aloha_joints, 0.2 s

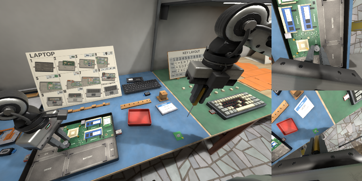R joints 97 78 -71 132 -71 108 81, 289 -290 195, 0 0 -100, -39 -92 0, 16. L joints 101 56 -114 120 -83 67 -50, 363 186 38, -6 -18 -98, -94 34 0, 18. Torso joints 301. Base. Head -17 39. Camera 122 -25 423, 74 -23 -63, -29 -96 0
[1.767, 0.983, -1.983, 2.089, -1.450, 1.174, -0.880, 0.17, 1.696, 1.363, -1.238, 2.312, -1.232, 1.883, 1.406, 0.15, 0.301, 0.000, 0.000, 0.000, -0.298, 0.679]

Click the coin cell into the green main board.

[1.743, 1.000, -1.981, 2.075, -1.437, 1.147, -0.918, 0.00, 1.697, 1.363, -1.238, 2.313, -1.231, 1.884, 1.407, 0.00, 0.301, 0.000, 0.000, 0.000, -0.297, 0.679]
